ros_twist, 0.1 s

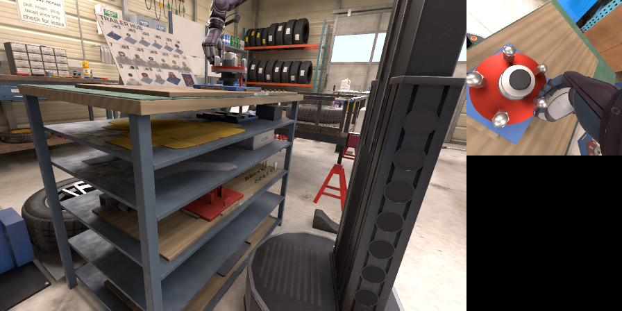R 495 -178 980, -9 -37 -93, 22 90 -38, 22, tips 13 22 105, 20 56 106, 6 57 105, -8 34 55, -18 32 50. Base. Camera 126 707 891, 29 -91 -30, -95 -32 5

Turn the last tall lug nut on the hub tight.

twist: {linear: {x: 0.000, y: 0.000, z: 0.000}, angular: {x: 0.01, y: 0.01, z: 1.23}}
gripper: {position: 0.017}
thumb: {thumb_x: 0.005, thumb_y: 0.033, thumb_z: -0.010}
index: {index_x: -0.004, index_y: -0.015, index_z: -0.003}
middle: {middle_x: 0.000, middle_y: 0.000, middle_z: 0.000}
ring: {ring_x: 0.000, ring_y: 0.000, ring_z: 0.000}
little: {little_x: 0.000, little_y: 0.000, little_z: 0.000}
cmd_vel: {linear: {x: 0.000, y: 0.000}, angular: {z: 0.00}}
